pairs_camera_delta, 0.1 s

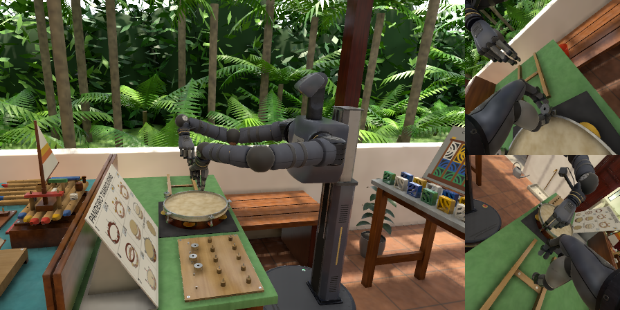R -220 36 1577, -4 96 26, 36 26 -89, 38, tips 15 20 124, 24 73 125, 6 73 125, -10 40 66, -22 39 59. L -141 143 1412, -4 97 26, 32 26 -91, 16, tips 14 -30 124, 24 -62 126, 6 -61 124, -10 -43 56, -22 -41 51. Base. Camera 581, 4 -96 -26

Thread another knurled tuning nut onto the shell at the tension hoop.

R: position x=+0 y=+0 z=+0 grip=-1 thumb thumb_x=+0 thumb_y=+0 thumb_z=+0 index index_x=+0 index_y=-1 index_z=+0 middle middle_x=+0 middle_y=+0 middle_z=+0 ring ring_x=+0 ring_y=+0 ring_z=+0 little little_x=+0 little_y=+0 little_z=+0 | L: position x=+2 y=+1 z=+1 rotation rx=-0.8 ry=+20.9 rz=+5.1 grip=-15 thumb thumb_x=+2 thumb_y=-16 thumb_z=-5 index index_x=-2 index_y=+10 index_z=-3 middle middle_x=+0 middle_y=+6 middle_z=-3 ring ring_x=+0 ring_y=+0 ring_z=+0 little little_x=+1 little_y=+0 little_z=+0 | base forward=+0 left=+0 turn_left=+0.0
